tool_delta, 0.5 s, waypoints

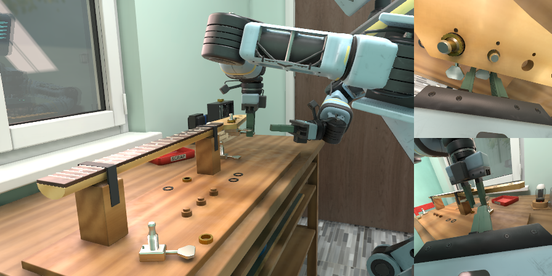R 210 181 1054, -98 -12 -16, -16 -1 99, 0. L 128 184 1020, -5 100 2, 24 -1 97, 31. Base. Camera 286, -1 19 98, 100 5 0

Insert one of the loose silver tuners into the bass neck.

R500500500 L499500495500494500469 B500500500
